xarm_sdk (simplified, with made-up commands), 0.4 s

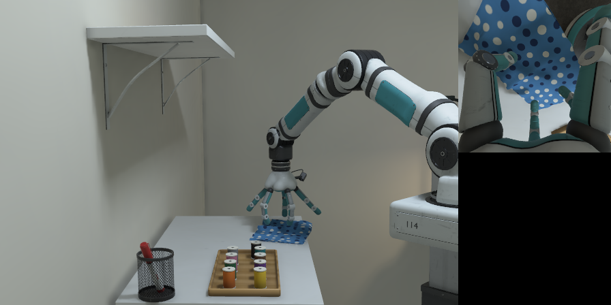R -78 -651 997, 0 0 -100, 84 54 0, 99, tips 0 -58 147, 111 -36 131, 34 46 147, -34 47 147, -112 -37 129. Camera 1167 538 1410, -65 -75 -12, -75 66 -2
arm.set_servo_cartesian([-78.1, -651.3, 997.5, -180.0, -0.2, 122.9])
arm.set_gripper_position(532)
arm.move_thumb(0.0, -57.7, 147.0)
arm.move_index(111.4, -36.2, 130.5)
arm.move_middle(33.6, 46.1, 147.0)
arm.move_ring(-34.1, 46.7, 146.6)
arm.move_little(-112.5, -36.6, 129.1)

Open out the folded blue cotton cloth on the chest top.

arm.set_servo_cartesian([-70.4, -664.3, 973.6, -180.0, -0.2, 122.9])
arm.set_gripper_position(536)
arm.move_thumb(0.0, -58.0, 147.0)
arm.move_index(113.7, -36.8, 128.2)
arm.move_middle(33.8, 46.5, 147.1)
arm.move_ring(-33.6, 46.4, 146.7)
arm.move_little(-112.7, -36.8, 128.8)
